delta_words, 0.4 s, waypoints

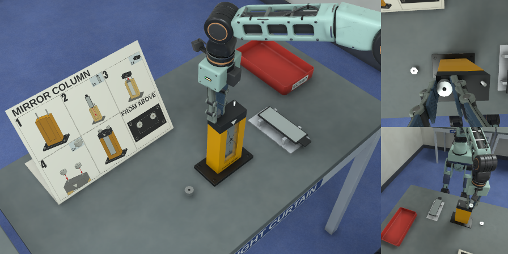R 65 886 830, -1 100 2, 59 -1 81, 24. Base. Camera 1128, 0 75 66, 100 0 0

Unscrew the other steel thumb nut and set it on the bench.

R right 3 down 1 near 2 ccw 52 tipright 1 close 23 B500500500
